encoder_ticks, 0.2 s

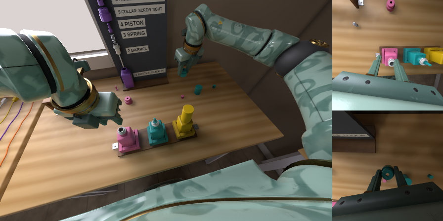R joints 95 41 -80 90 -134 105 1, 589 -218 108, 20 6 -98, 24 -97 -1, 34. L joints 102 34 -78 136 131 -119 -52, 357 97 156, 17 -5 -98, -24 -97 1, 36. Torso joints 280. Base. Camera 159 -19 444, 55 -14 -82, -25 -97 0
3123,2512,1141,3070,528,3243,2061,34,3214,2436,1157,3592,3539,694,1454,36,280,0,0,2048

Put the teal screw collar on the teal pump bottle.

3158,2523,1145,3196,529,3311,2139,25,3175,2509,1177,3533,3547,670,1334,36,280,0,0,2048
